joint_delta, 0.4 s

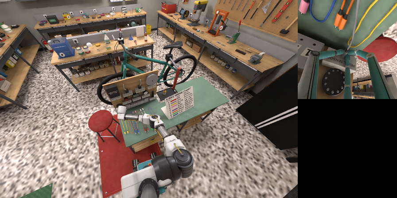R joints 60 1 -86 61 39 -57 -24, 720 138 44, 47 18 -86, -12 98 13, 4, tips 0 -18 197, 6 0 200, -1 2 198. Torso joints 487. Base. Camera 12 -26 1167, 57 -17 -80, -30 -95 -1

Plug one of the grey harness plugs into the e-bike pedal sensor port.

R500501500501498502499511t500488500i500503500m495502501
